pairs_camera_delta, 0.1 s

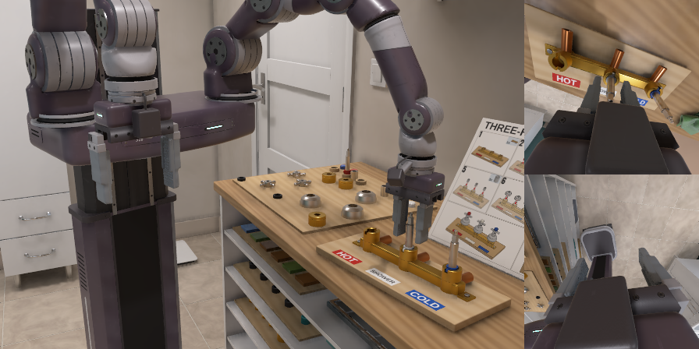R -176 16 757, 1 96 29, -76 19 -62, 94. L 283 110 1010, 0 96 29, 66 22 -72, 38. Base. Camera 491, -1 -96 -29

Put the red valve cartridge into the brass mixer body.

R: position x=+0 y=+0 z=+0 rotation rx=+0.0 ry=+0.0 rz=+0.0 | L: position x=+0 y=-12 z=-3 | base forward=+0 left=+0 turn_left=+0.0
